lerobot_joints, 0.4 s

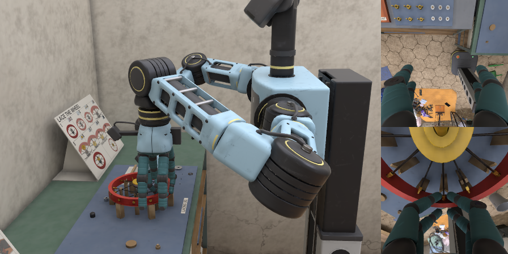R joints 101 38 -124 106 -73 61 -2, 397 -128 90, -20 12 -97, -51 -86 0, 8, tips 18 -12 131, 19 12 131, -19 12 131, -19 -12 131. L joints 98 88 -71 127 -72 111 -47, 331 340 334, 0 0 -100, 0 -100 0, 112, tips 19 66 131, 19 -66 131, -19 -66 131, -19 66 131. Torso joints 753. Base. Camera 202 1058 683, 8 -95 -30, -100 -8 -2
{"right_j1.pos": 101.1, "right_j2.pos": 37.7, "right_j3.pos": -124.3, "right_j4.pos": 105.6, "right_j5.pos": -73.0, "right_j6.pos": 60.8, "right_j7.pos": -2.1, "right_grip.pos": 7, "right_thumb_x.pos": 18.3, "right_thumb_y.pos": -12.3, "right_thumb_z.pos": 131.2, "right_index_x.pos": 18.6, "right_index_y.pos": 11.8, "right_index_z.pos": 131.0, "right_middle_x.pos": -18.6, "right_middle_y.pos": 12.3, "right_middle_z.pos": 131.0, "right_ring_x.pos": -18.6, "right_ring_y.pos": -12.1, "right_ring_z.pos": 130.9, "left_j1.pos": 98.2, "left_j2.pos": 88.0, "left_j3.pos": -70.7, "left_j4.pos": 127.2, "left_j5.pos": -72.3, "left_j6.pos": 111.5, "left_j7.pos": -47.4, "left_grip.pos": 100, "left_thumb_x.pos": 18.6, "left_thumb_y.pos": 66.1, "left_thumb_z.pos": 131.0, "left_index_x.pos": 18.6, "left_index_y.pos": -66.1, "left_index_z.pos": 131.0, "left_middle_x.pos": -18.6, "left_middle_y.pos": -66.1, "left_middle_z.pos": 131.0, "left_ring_x.pos": -18.6, "left_ring_y.pos": 66.1, "left_ring_z.pos": 131.0, "t1.pos": 753.0, "forward.pos": 0.0, "left.pos": 0.0, "turn_left.pos": 0.0}

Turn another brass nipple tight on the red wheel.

{"right_j1.pos": 101.1, "right_j2.pos": 37.7, "right_j3.pos": -124.3, "right_j4.pos": 105.5, "right_j5.pos": -73.0, "right_j6.pos": 60.9, "right_j7.pos": -2.1, "right_grip.pos": 0, "right_thumb_x.pos": 18.3, "right_thumb_y.pos": -10.2, "right_thumb_z.pos": 130.3, "right_index_x.pos": 18.6, "right_index_y.pos": 8.8, "right_index_z.pos": 129.8, "right_middle_x.pos": -18.6, "right_middle_y.pos": 8.9, "right_middle_z.pos": 129.9, "right_ring_x.pos": -18.6, "right_ring_y.pos": -9.0, "right_ring_z.pos": 129.7, "left_j1.pos": 98.2, "left_j2.pos": 88.0, "left_j3.pos": -70.7, "left_j4.pos": 127.2, "left_j5.pos": -72.3, "left_j6.pos": 111.5, "left_j7.pos": -47.4, "left_grip.pos": 100, "left_thumb_x.pos": 18.6, "left_thumb_y.pos": 66.1, "left_thumb_z.pos": 131.0, "left_index_x.pos": 18.6, "left_index_y.pos": -66.1, "left_index_z.pos": 131.0, "left_middle_x.pos": -18.6, "left_middle_y.pos": -66.1, "left_middle_z.pos": 131.0, "left_ring_x.pos": -18.6, "left_ring_y.pos": 66.1, "left_ring_z.pos": 131.0, "t1.pos": 753.0, "forward.pos": 0.0, "left.pos": 0.0, "turn_left.pos": 0.0}
